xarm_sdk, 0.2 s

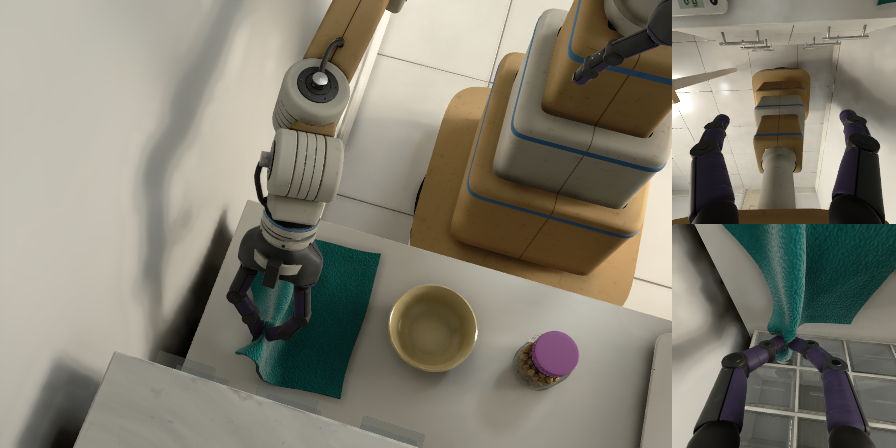R 609 -374 880, 55 -9 -83, 3 100 -9, 0, tips 0 -6 145, 0 11 146. L 283 -32 1058, 0 0 -100, 0 -100 0, 126, tips 0 75 146, 0 -74 147. Camera 759 -225 1700, -34 -12 -93, -30 95 -1
right.set_servo_cartesian([608.6, -374.0, 879.8, -174.1, 33.2, -178.6])
right.set_gripper_position(2)
right.move_thumb(0.0, -5.8, 145.2)
right.move_index(0.0, 11.2, 145.8)
left.set_servo_cartesian([282.5, -31.9, 1057.6, -179.9, 0.1, 0.0])
left.set_gripper_position(850)
left.move_thumb(0.0, 74.6, 146.0)
left.move_index(0.0, -74.0, 146.6)

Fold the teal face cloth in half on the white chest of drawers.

right.set_servo_cartesian([617.1, -348.3, 868.1, -171.1, 33.0, -177.0])
right.set_gripper_position(0)
right.move_thumb(0.0, 25.8, 122.6)
right.move_index(0.0, -34.7, 110.4)
left.set_servo_cartesian([282.4, -32.0, 1057.6, -179.9, 0.1, 0.0])
